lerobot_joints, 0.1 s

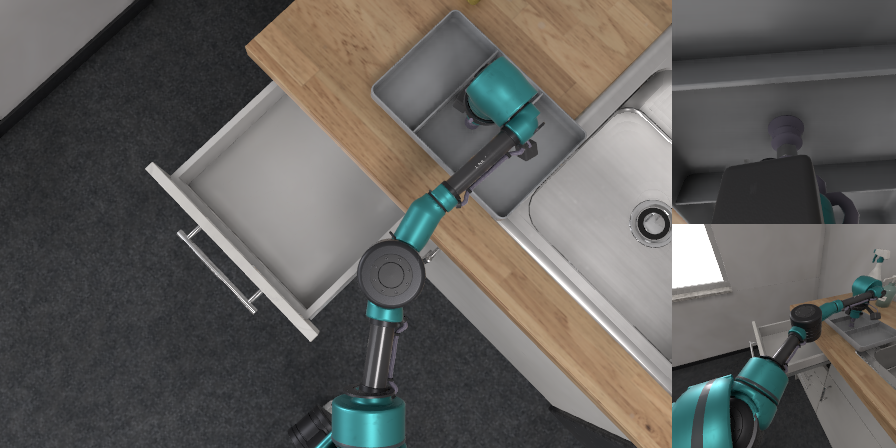R joints 132 44 78 47 88 97 78, 342 -703 928, 0 -2 -100, 17 -98 2, 0. Torso joints 326. Camera 288 -334 2017, 8 -8 -99, -70 -72 0
{"j1.pos": 132.3, "j2.pos": 44.3, "j3.pos": 78.1, "j4.pos": 46.9, "j5.pos": 87.6, "j6.pos": 97.5, "j7.pos": 77.9, "grip.pos": 0, "t1.pos": 326.1}

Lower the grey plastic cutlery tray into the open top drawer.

{"j1.pos": 133.8, "j2.pos": 40.3, "j3.pos": 76.2, "j4.pos": 52.3, "j5.pos": 86.5, "j6.pos": 99.3, "j7.pos": 76.2, "grip.pos": 0, "t1.pos": 326.1}
